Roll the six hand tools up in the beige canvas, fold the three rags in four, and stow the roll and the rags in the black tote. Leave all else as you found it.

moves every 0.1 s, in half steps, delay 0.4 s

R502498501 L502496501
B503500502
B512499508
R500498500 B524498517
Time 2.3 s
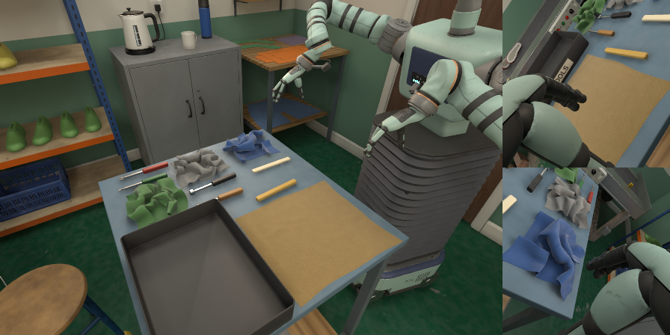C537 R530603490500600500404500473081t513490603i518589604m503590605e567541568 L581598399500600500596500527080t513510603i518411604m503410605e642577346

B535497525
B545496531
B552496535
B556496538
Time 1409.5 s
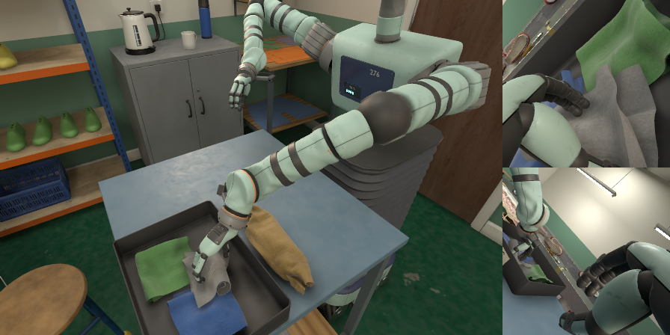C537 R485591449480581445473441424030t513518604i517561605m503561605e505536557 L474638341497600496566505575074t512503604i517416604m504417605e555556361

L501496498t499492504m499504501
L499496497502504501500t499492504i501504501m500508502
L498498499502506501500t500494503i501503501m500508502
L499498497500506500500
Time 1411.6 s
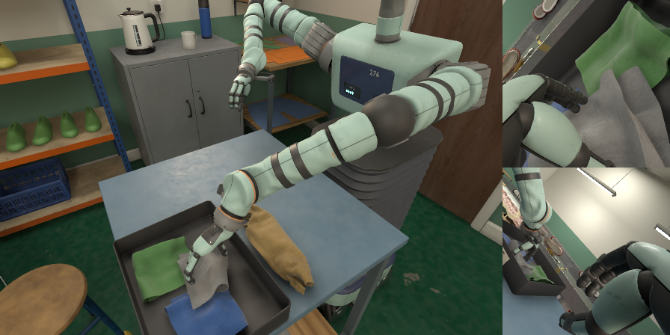C537 R485592449480581445473441424030t513518604i517561605m503561605e505536557 L472634340497600497573504568080t513507604i518413605m503413605e556556359

L513476487500502500500
L517474480502504501500
L518472476502506501500e517484485
L520472475500506500500
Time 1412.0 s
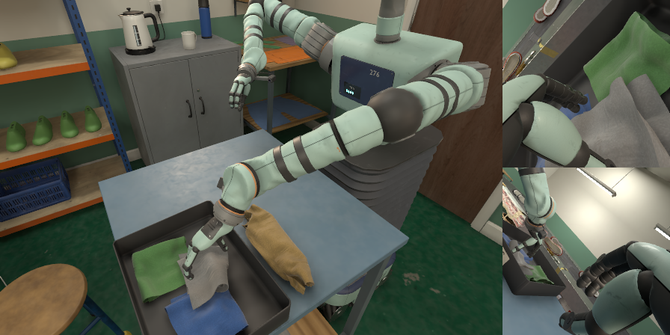C537 R485591449480581444473441424030t513518604i517561605m503561605e505536557 L472630339497600497574504567080t513509604i518413605m503413605e558553358

L521474473500504500500
L521474473500504500500
L521474473500504500500
L519474474500504500500
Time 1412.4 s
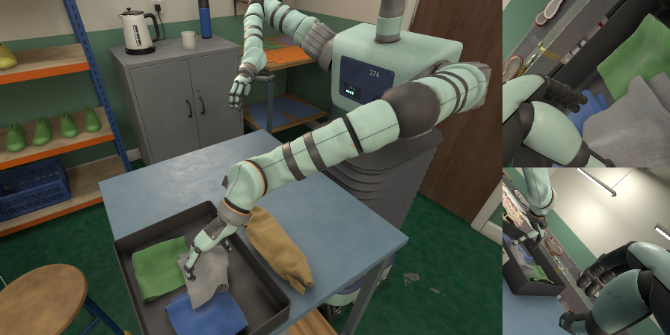C537 R485591449480581445473441424030t513518604i517561605m503561605e505537557 L475625334497600497576504564080t513508604i518413605m503413605e561549355

L515480479500504500500
L513486487
L509490494500502500500
L504494498
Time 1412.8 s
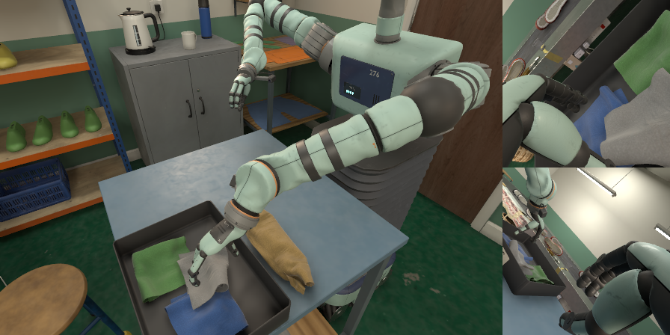C537 R485591449480581445473441424030t513518604i517561605m503561605e505537557 L479619328497600497579504561080t513508604i518413605m503413605e568545350

hold
hold
L501504503499496502500t500498500i500502500m500503500
L499512506499492502500t500492500i500508500m500508500
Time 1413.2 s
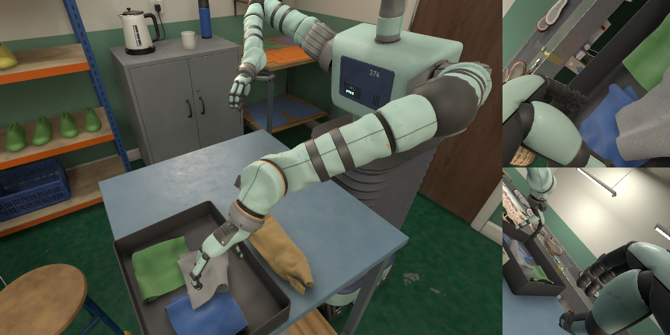C537 R485591449480581445473441424030t513518604i517561605m503561605e505537557 L481617326497600497580504560080t513508604i518413605m503413605e569545348

L496516507499492502500t500489501i500511500m500512500
L494518506498490503500i500511500m500512500
L494518506498490503500t500493499i500505500m500505500
L495518508499490502500t500496498i500505500m500505500
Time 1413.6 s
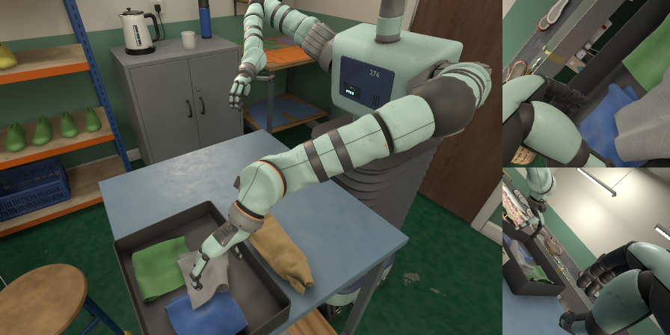C537 R485591449480581445473441424030t513518604i517561605m503561605e505537557 L480619326496600497578505562077t513507604i518417606m503416605e568545349

L496518507499490502500t500503500i500502500m500502500
L497518505499490502500t500493500i500509499m500506499
L500518504t500498500i500501500m500501500
L501516503499496502500t500489499i500505500m500502500e485514512
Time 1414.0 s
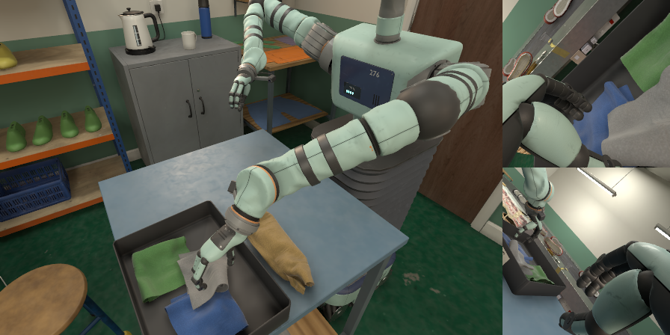C537 R485592449480581445473441424030t513518604i517561605m503561605e505537557 L478623327495600495574507567056t513496605i518427605m503426605e566547351

L502516501t500500499i500497500m500499500
L503514502t500501500i500497500m500499500
L504516500
L503516499
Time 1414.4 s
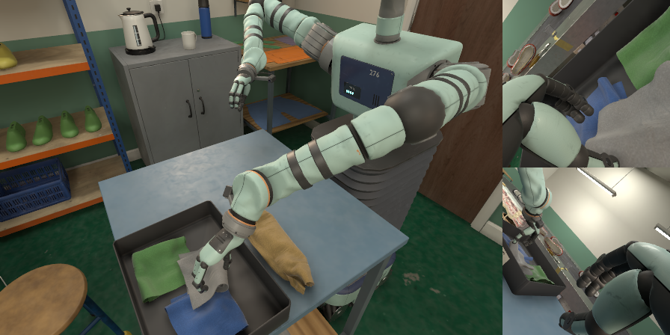C537 R485592449480581445473441424030t513518604i517561605m503561605e505537557 L477627328495600495570508571048t513492605i518432605m503430605e563550353

L503514499
L504512500
L504510500
L503508499
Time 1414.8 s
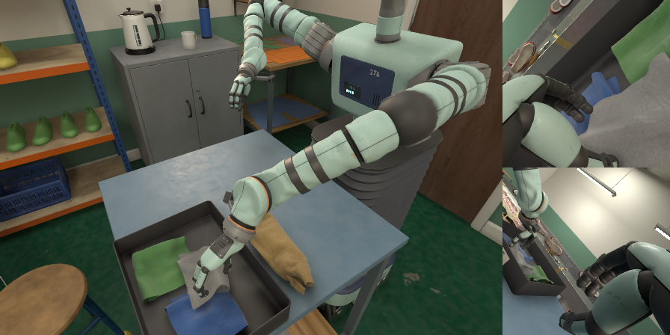C537 R485591449480581445473441424030t513518604i517561605m503561605e505536557 L477632328494600494569508572049t513492605i518430605m503430605e561553354

L502508501
L503508502
L504508500
L504506500
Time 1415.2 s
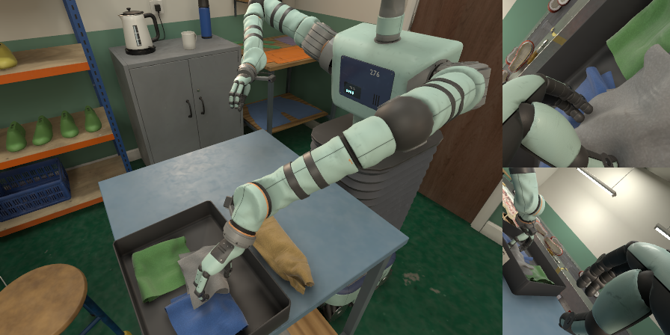C537 R485591449480581445473441424030t513518604i517561605m503561605e505536557 L477635328494600494569508572050t513492605i518429605m503430605e561555354

hold
hold
L503492499
L503484499
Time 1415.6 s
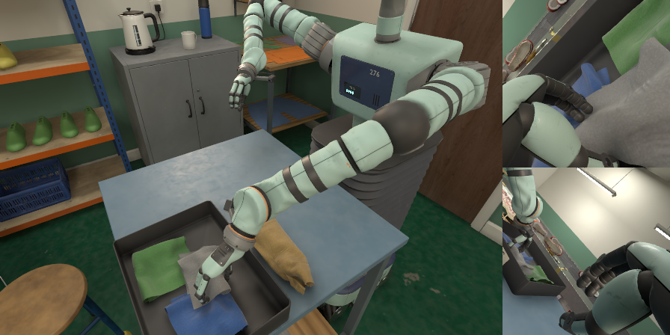C537 R485591449480581445473441424030t513518604i517561605m503561605e505536557 L477637328494600494569508572050t513492605i518429605m503430605e560557355

L504478500
L503476502
L502476501
L502480501
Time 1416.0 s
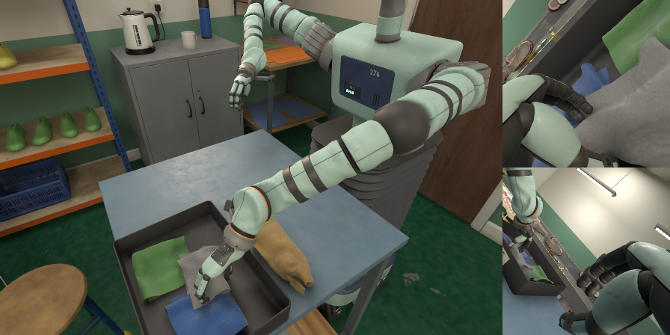C537 R485592449480581445473441424030t513518604i517561605m503561605e505536557 L477637328494600494569508572050t513492605i518429605m503430605e560557355

L504488500
hold
hold
hold
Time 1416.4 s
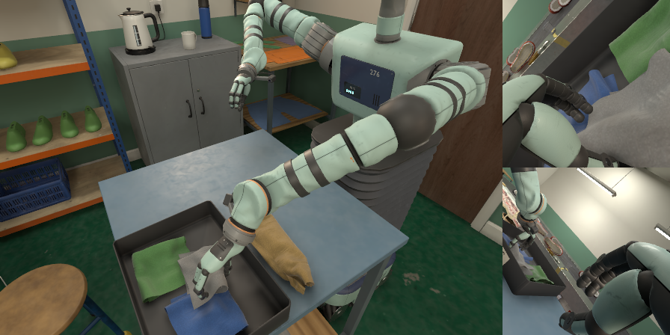C537 R485591449480581445473441424030t513518604i517561605m503561605e505536557 L477632328494600494569508572050t513492605i518429605m503430605e561554354

L497494501
L492492502
L490492501
L490490501
L489490503
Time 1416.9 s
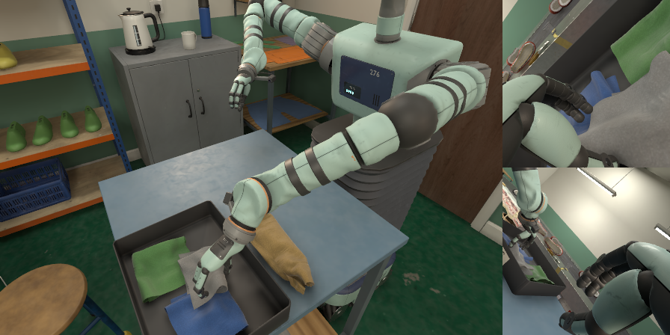C537 R485592449480581445473441424030t513518604i517561605m503561605e505536557 L477632328494600494569508572050t513492605i518429605m503430605e562553354

L492492502500500500500
hold
L502496501
hold
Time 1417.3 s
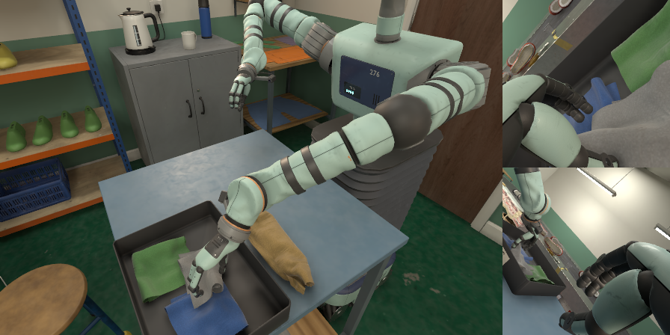C537 R485592449480581445473441424030t513518604i517561605m503561605e505536557 L474630328494600494569508572050t513492605i518429605m503430605e560555355

hold
L508498503
L514498504
L518498504e502488497
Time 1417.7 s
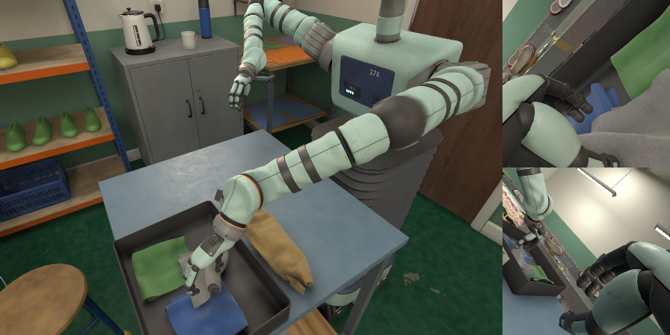C537 R485591449480581445473441424030t513518604i517561605m503561605e505536557 L473630329495600494569508572050t513492605i518429605m503430605e559556356

L518498504
L516498505
L516498505
L518500504
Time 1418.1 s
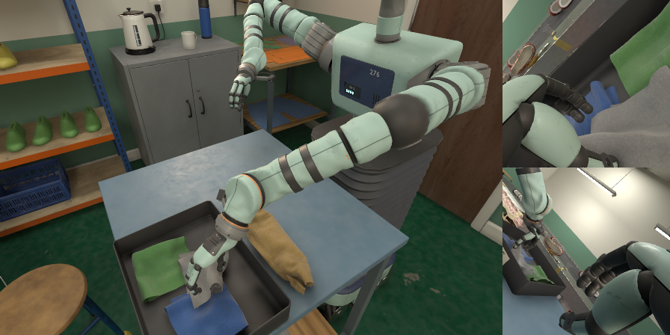C537 R485591449480581445473441424030t513518604i517561605m503561605e505536557 L474630329495600494569508572050t513492605i518429605m503430605e560555356

L518500504
L516498505
L516498505
L516498505e509506489
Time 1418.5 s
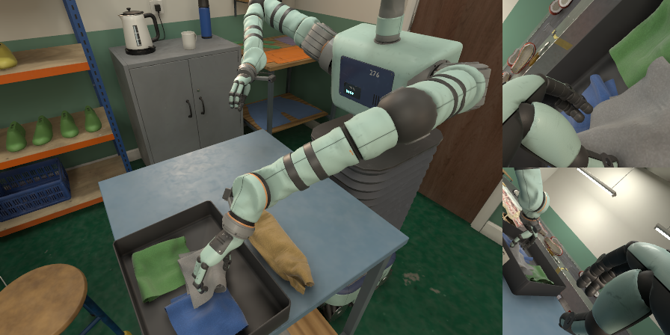C537 R485591449480581445473441424030t513518604i517561605m503561605e505537557 L477630330494600494569508572050t513492605i518429605m503430605e561552355

L516498505e510508487
Le504508493
hold
hold
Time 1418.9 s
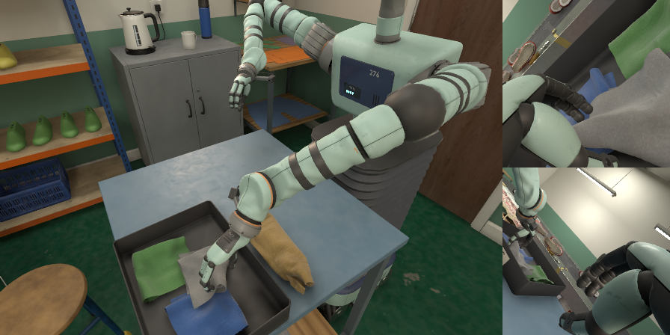C537 R485592449480581445473441424030t513518604i517561605m503561605e505537557 L480631331494600494569508572050t513492605i518429605m503430605e563549353

L502490501500504500500t500498500i500503500m500503500
L499484502501508498500t500492500i500508500m500508500
L499480502501512498500t500489500i500512500m500512500
L500482504501512498500t500489500i500512500m500512500
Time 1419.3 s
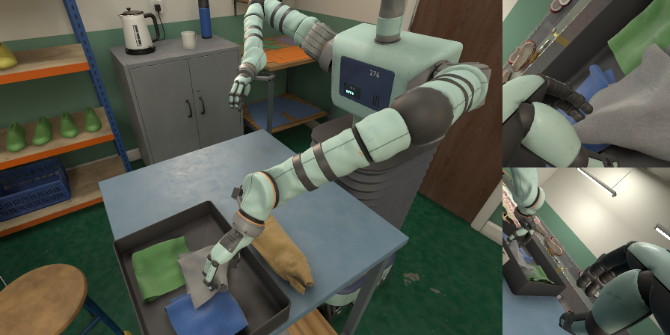C537 R485591449480581445473441424030t513518604i517561605m503561605e505537557 L482631331495600494569508572050t513492605i518429605m503430605e565550351

L501488506501514498500t500498500i500501500m500501500
L503496507503514499500t500493498i500505499m500502499
L505500508502514501500t500498500i500503500m500503500
L505500508500514500500t500496500i500504500
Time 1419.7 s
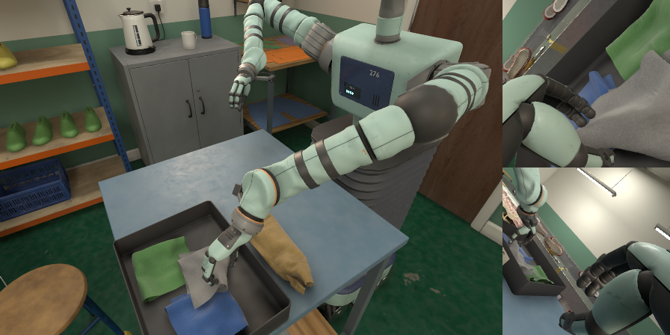C537 R485591449480581445473441424030t513518604i517561605m503561605e505537557 L481628332496600495575507566029t513482605i518441605m503441605e566549350

L506500509500514500500t500498500i500501500m500500501
L506500509500514500500t501488497i500508498m500503499
L505500508501512498500t500498500i500501500m500501500
L504500509501512498500t500492498i500506499m500504499
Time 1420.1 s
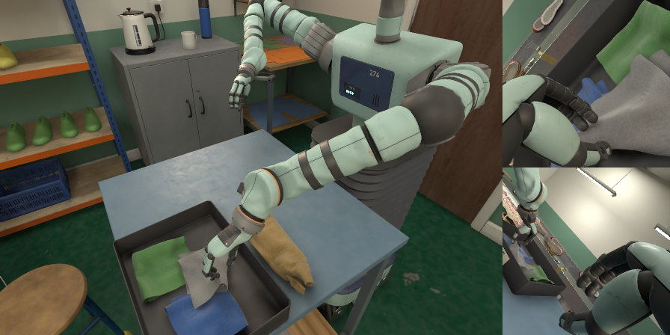C537 R485592449480581445473441424030t513518604i517561605m503561605e505537557 L481628333495600496581506559022t513478604i518444605m503443605e567549349

L505500508500514500500t499504501i500497501m500500501
L505500508500514500500i500497501
L505500508501514498500m500499500
L506500509503514499500
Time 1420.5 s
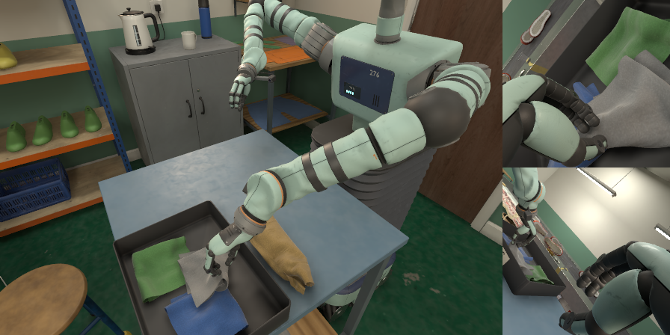C537 R485591449480581445473441424030t513518604i517561605m503561605e505537557 L481628335496600497586505550013t513472603i518448605m503445605e568549348

L506500509502514501500
L504500509500514500500
L504500509500514500500
L504500509500514500500
